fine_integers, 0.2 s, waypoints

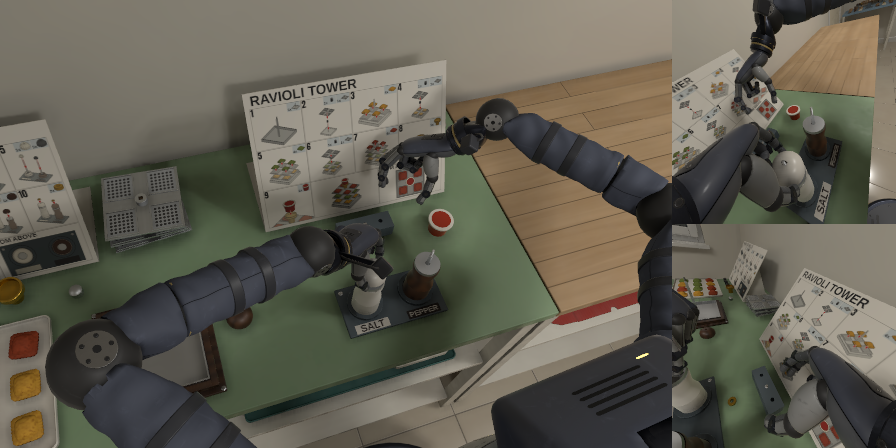R 601 -131 152, -30 35 -89, 76 64 -1, 64, tips 15 7 124, 24 86 125, 7 86 125, -10 40 66, -21 40 60. L 454 -4 156, -23 -23 -94, -70 71 0, 30, tips 14 -16 124, 15 -76 125, 6 -45 63, -10 -43 56, -22 -42 51. Base. Camera 98 266 1015, 46 -24 -85, -35 -93 7
60123,-13087,15215,-11387,-24446,-2682,6417,1526,704,12423,2352,8606,12520,660,8636,12533,-984,4011,6624,-2112,3953,5960,45376,-356,15647,10749,-26122,1861,3023,1382,-1554,12411,1496,-7648,12550,605,-4504,6296,-1039,-4291,5622,-2201,-4160,5119,0,0,0

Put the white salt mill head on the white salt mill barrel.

60143,-13078,15216,-11385,-24463,-2695,6431,1522,707,12426,2350,8625,12520,664,8641,12536,-989,4008,6591,-2171,3954,5889,45310,-413,14631,10739,-26131,1881,1472,1479,-3040,12212,1637,-6199,12329,607,-4429,6261,-1074,-4245,5571,-2131,-4069,5198,5,0,0
